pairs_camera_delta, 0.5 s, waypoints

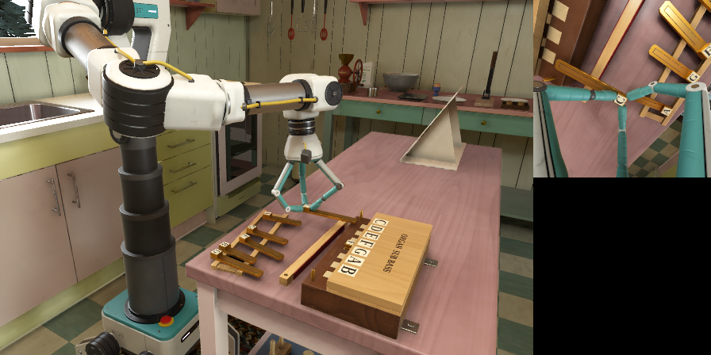R 94 96 904, 8 95 29, -86 -8 51, 18, tips 0 -16 165, 13 8 165, -13 8 165. Base. Camera 438, 1 -94 -35

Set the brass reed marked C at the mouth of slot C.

position x=+1 y=+2 z=+1 rotation rx=+0.1 ry=+0.1 rz=-0.6 grip=-15 thumb thumb_x=+0 thumb_y=+7 thumb_z=-4 index index_x=-8 index_y=-4 index_z=-4 middle middle_x=+8 middle_y=-5 middle_z=-4 | base forward=+0 left=+0 turn_left=+0.0
